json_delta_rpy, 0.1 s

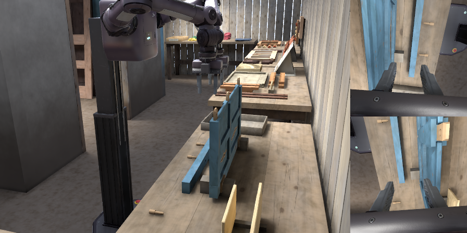R 456 -230 382, 0 0 -100, 100 -1 0, 52. L 443 14 366, 0 0 -100, -100 1 0, 42. Base. Camera 738 -1518 692, -30 91 -30, 95 30 -3

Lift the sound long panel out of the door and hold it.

{"right": {"position": {"x": 16.8, "y": 0.4, "z": 4.7}}, "left": {"position": {"x": 18.5, "y": -0.3, "z": 10.6}}}
